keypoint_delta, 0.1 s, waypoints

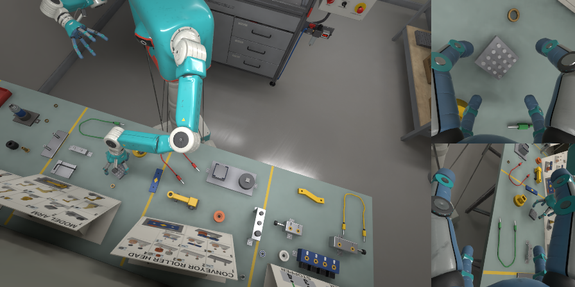R -495 758 828, 71 51 -48, -57 3 -82, 126, tips 0 -73 123, 72 0 123, 0 72 123, -72 0 123. L -374 1002 346, -23 95 -21, -57 -31 -76, 93, tips 0 55 124, 51 0 123, 0 -51 123, -51 0 123. Base. Camera 1080, 8 90 43, 100 -9 0

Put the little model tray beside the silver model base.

R500500500 L498511499505503506497498495t500494500i496500500m500504500r504500500 B500500500
